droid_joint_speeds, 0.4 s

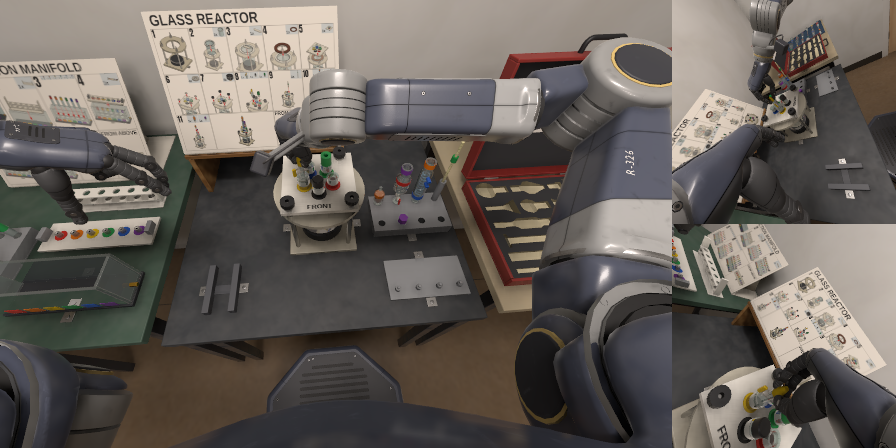R joints 20 101 -88 103 59 -69 55, 495 31 237, 20 -7 -98, 82 56 13, 1, tips 15 38 124, 25 58 126, 6 50 124, -10 43 56, -22 42 51. L joints 80 79 -52 104 113 -100 -34, 369 296 294, 0 0 -100, -44 90 0, 96, tips 15 11 123, 24 -105 124, 6 -105 125, -10 -40 66, -22 -39 59. Torso joints 535. Base. Camera 103 -4 608, 53 -5 -84, -8 -100 0

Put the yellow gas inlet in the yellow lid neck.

[0.00, -0.01, -0.01, 0.01, -0.02, 0.00, 0.01, 1.00, 0.000, 0.000, 0.000, 0.000, 0.000, 0.000, 0.000, 0.000, 0.000, 0.000, 0.000, 0.000, 0.000, 0.000, 0.000, 0.00, 0.00, 0.00, 0.00, 0.00, 0.00, 0.00, 0.00, 0.000, 0.000, 0.000, 0.000, 0.000, 0.000, 0.000, 0.000, 0.000, 0.000, 0.000, 0.000, 0.000, 0.000, 0.000, 0.000, 0.000, 0.000, 0.000]
